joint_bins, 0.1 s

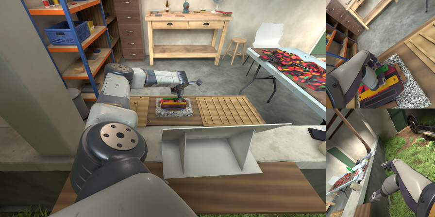R joints -8 33 24 139 -141 58 -92, 495 -313 283, 69 66 -30, 69 -72 -1, 96, tips 15 -12 123, 21 106 124, 4 106 125, -13 107 122, -28 104 102. L joints 61 76 -80 71 53 -55 75, 518 680 49, 0 -2 -100, -45 -89 2, 6, tips 18 -31 107, 18 -60 108, 6 -45 63, -10 -43 56, -22 -42 51. Torso joints 636. Base. Head 62 41. Camera 89 75 618, 35 67 -66, 89 -46 0

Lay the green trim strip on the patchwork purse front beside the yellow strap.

128 128 128 128 128 128 128 255 128 128 128 128 128 128 128 128 128 128 128 128 128 128 128 128 128 128 128 128 128 128 0 128 128 128 128 128 128 128 128 128 128 128 128 128 128 128 128 128 128 128 128 128
